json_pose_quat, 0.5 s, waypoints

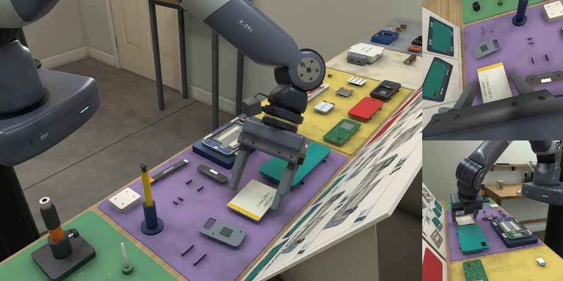R 597 11 24, -13 -56 -82, -97 23 0, 76. Base. Camera 713 -456 449, -33 77 -55, 92 38 -1
{"arm": {"position": [0.597, 0.011, 0.024], "rotation": [0.235, 0.590, -0.750, 0.186], "gripper": 0.076}, "base": [0.000, 0.000, 0.000]}

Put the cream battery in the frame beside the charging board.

{"arm": {"position": [0.597, 0.010, 0.022], "rotation": [0.233, 0.590, -0.750, 0.188], "gripper": 0.069}}
